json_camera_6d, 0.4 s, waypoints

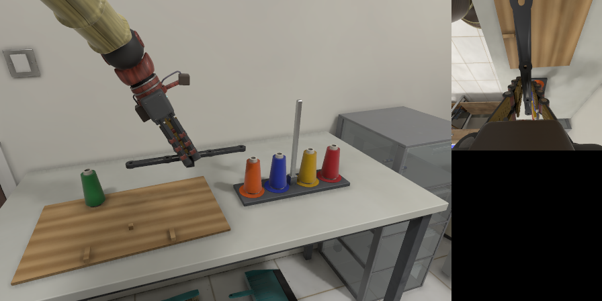R -94 7 689, 41 76 50, -30 -40 86, 21. Camera 506, -2 -90 -43
{"arm": {"position": [-0.094, 0.007, 0.689], "rotation": [-0.862, 0.502, -0.064, -0.299, -0.404, 0.864], "gripper": 0.021}}

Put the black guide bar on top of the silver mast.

{"arm": {"position": [0.028, -0.081, 0.688], "rotation": [-0.863, 0.503, -0.048, -0.285, -0.407, 0.868], "gripper": 0.011}}
